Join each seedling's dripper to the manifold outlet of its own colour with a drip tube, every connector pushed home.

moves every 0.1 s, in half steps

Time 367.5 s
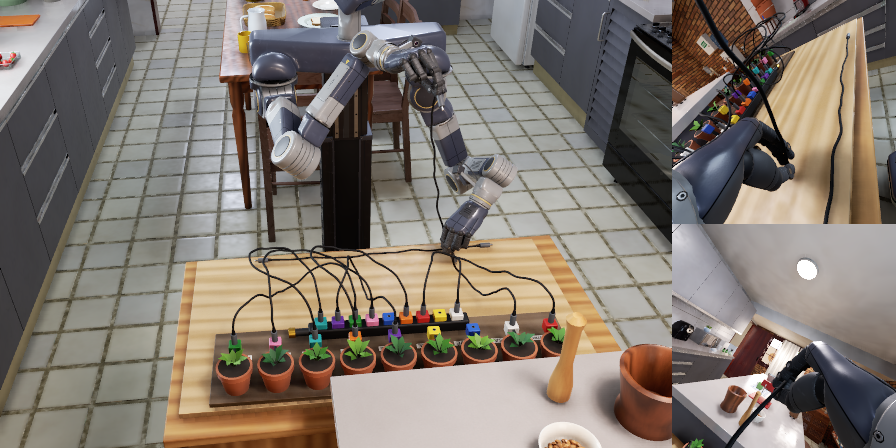C535 R554650590549556434524418448000t515537625i523548625m506554626r490542557l478541553e474698609 L573769609486599498570512570002t515464624i524446625m507446626r490460567l479461560e593762691

Lt500498499i499501499m500501499r500500499
Lt500493498i499503499m499504498r500500497l500500498
hold
Lm500505498r500500497l500500497
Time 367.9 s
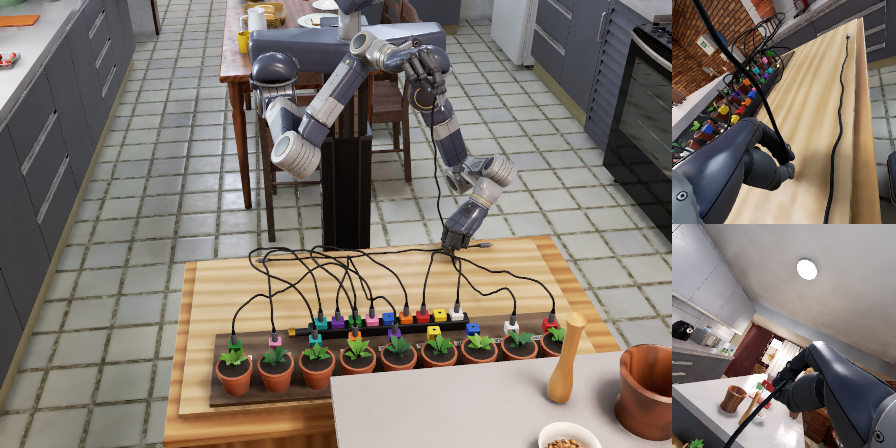C535 R554650590549556434524418448000t515537625i523548625m506554626r490542557l478541553e474698609 L573769609485599498570512570000t515463624i524448625m506447625r490460564l479460558e593762691

Lt500493498r500500497
Lt500495499m500503499r500500497l500500498
Lr500499498l500499498
hold
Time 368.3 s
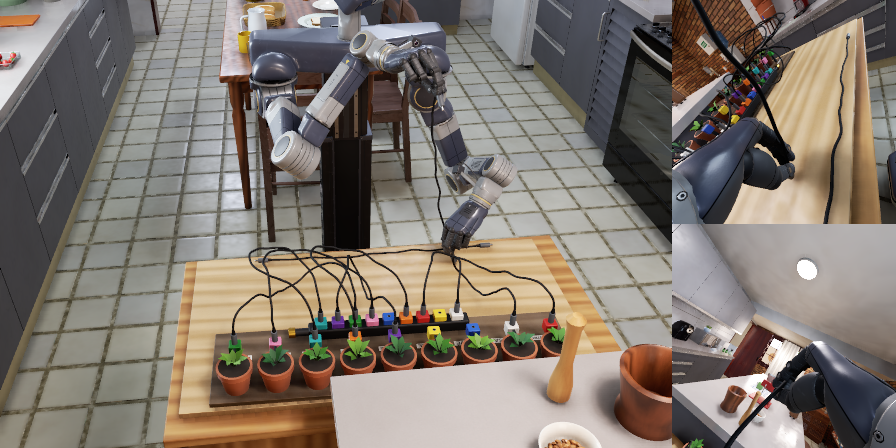C535 R554650590549556434524418448000t515537625i523548625m506554626r490542557l478541553e474698609 L573769609486599498570512570000t516463624i524448625m506448626r490460561l479460555e593761691

hold
R486510503503502499500 L497488501
R472522502506502502500 L499474502
R451540501509504504500 L503452499499496502500
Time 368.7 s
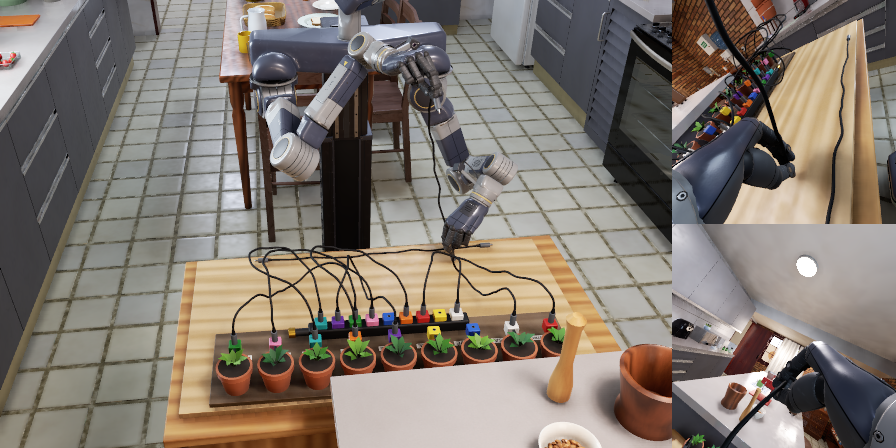C535 R552651590549557434523419447000t515537625i523548625m506554626r490542557l478541553e473700609 L573767609486599498570512570000t516463624i524448625m506448626r490459561l479459555e595761690

R432556500513506506500 L511432495497492501500
R424566501514508507500 L521416490497486501500e557464473
R421568502515508506500 L531408487496480502500e560458473
R421568502515508506500 L536404486493478503500
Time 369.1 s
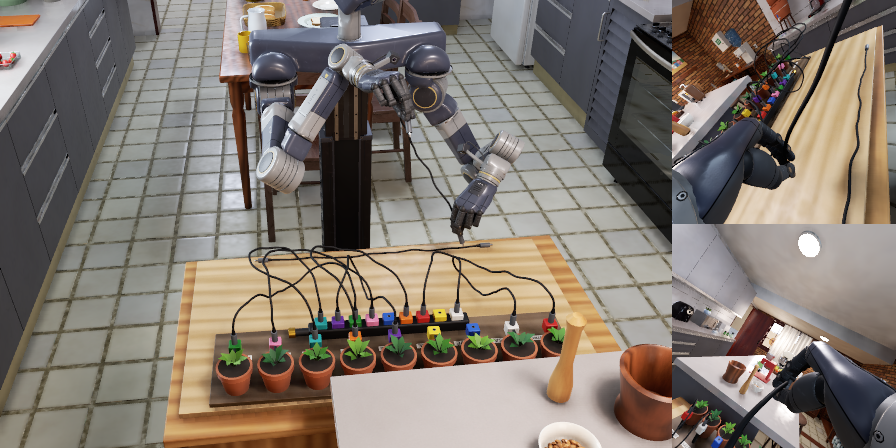C535 R536666590542566438524426437000t515537625i523548625m506554626r490542557l478541553e463709609 L578750606485599494562514577000t516463624i524448625m506448626r490459561l479459555e606754685

R421568502516508508500e443546509 L537404484493478503500
R421570502516508508500e439544514 L537404484494476501500t500494498m500504498
R421570499516510508500 L537404484494476501500r500499499
R421568499516510508500 L537404484493476503500l500500499
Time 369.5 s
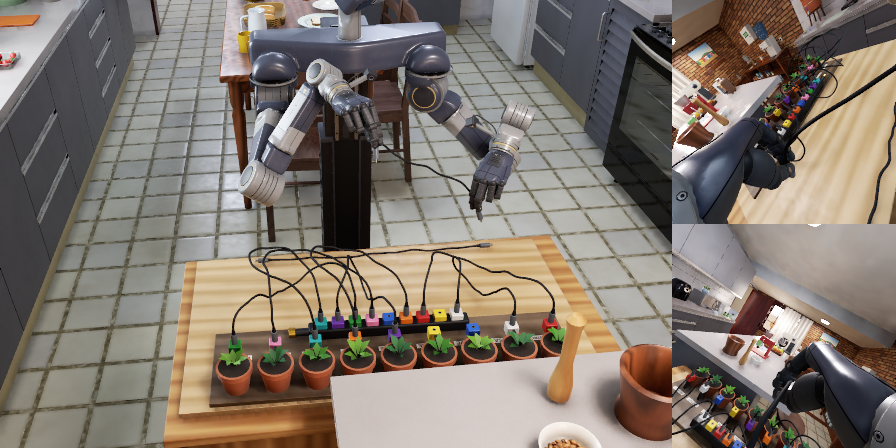C535 R519682590535575444523435427000t516537625i523548625m506554626r490542557l478541553e451720613 L586729602486598487548518586000t516463624i524448625m507448626r490459560l479459555e617743678

R422568500517508507500 L537404484495478504500
R423568499515508506500 L537406481495478504500t500493498i499503499r499500499e541432472
R425564493514508507500 L535410478494478501500
R439550473514506507500 L522430464494480501500r500500499
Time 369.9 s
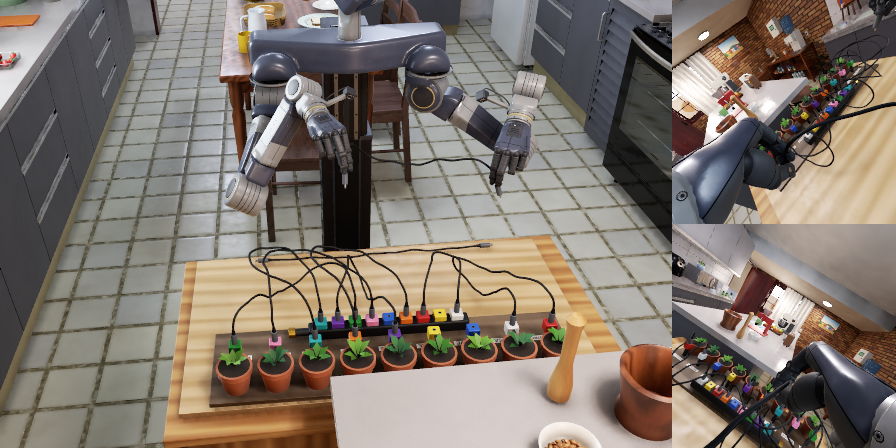C535 R502697589528583451522445419000t516537625i523548625m506554626r490542557l478541553e439733621 L595708597486597481532523592000t516463624i523449625m507448626r490458559l478459554e625728671

R453534449513506506500 L509454448494482501500
R466520421509506504500e475506515 L498478428497486501500t500492498m499505498r500499499l501500499
R479508403508506503500 L491496414497488501500
R483502397508504503500 L486504411497488501500l500499499
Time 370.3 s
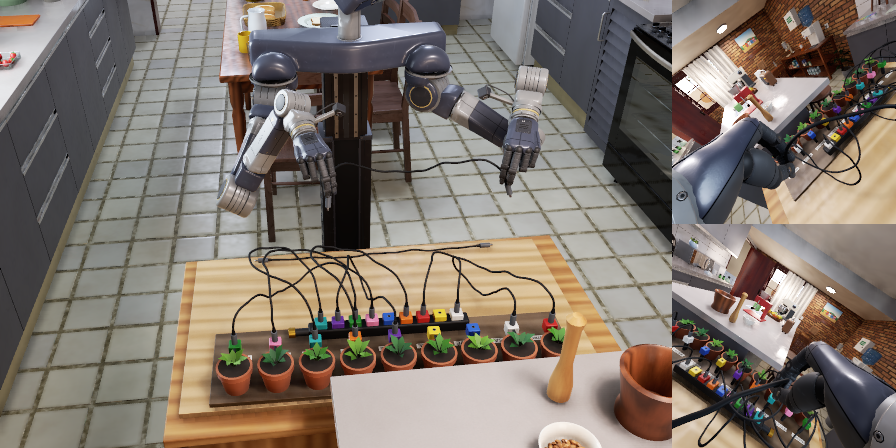C535 R494703573523588457520453414000t516537625i523548625m506554626r490542557l478541553e434735625 L595702582487597477521525594000t516463625i523448625m506448626r490458558l479459553e625721662

R484500395508504503500 L486504411496490499500r500500499e482482452
R486500396507504505500 L485502412496490499500e483480454
R485498398505504503500 L485502412494488501500e478480454
R485498398506506502500 L485502412494488501500
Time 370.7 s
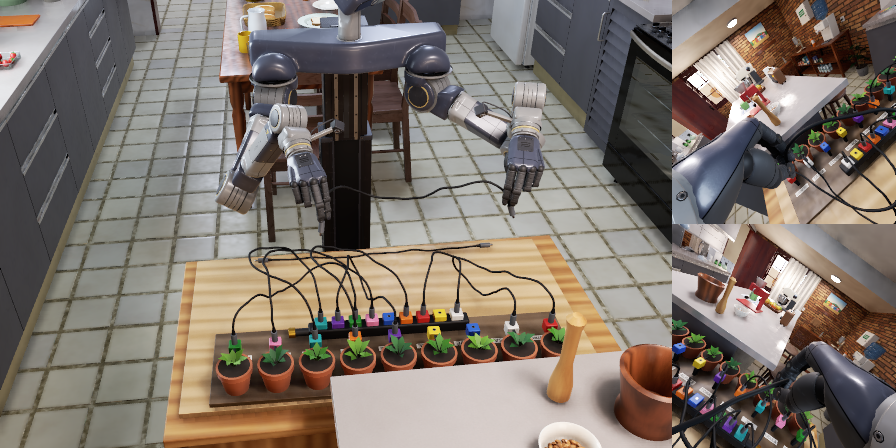C535 R491704550519591463519459411000t516537625i523548625m506554626r490542557l478541553e435729620 L593703562489596474513527595000t516462625i523448625m506448626r490458558l478459552e621716652

R486498396506506502500 L485504412497490501500
R487500394505504503500 L485506412497490501500
R486498396505504503500 L484504409496490499500
R487498399505504503500e526440472 L483506411496490499500
